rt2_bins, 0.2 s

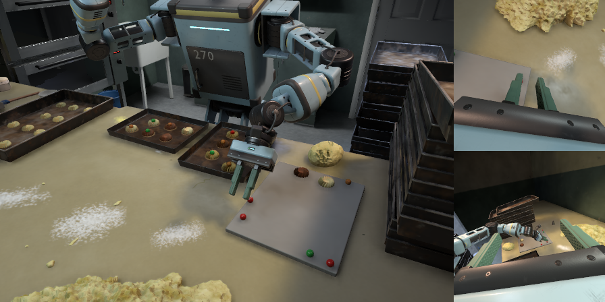R 470 -76 513, 28 96 -7, 96 -27 6, 110. L 699 383 75, 75 -1 -66, -3 -100 -2, 26. Base. Camera 1246 623 546, -77 -39 -51, -44 90 -1

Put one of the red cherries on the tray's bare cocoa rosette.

0 128 128 128 128 128 128 0 135 138 124 127 127 133 193 128 128 128
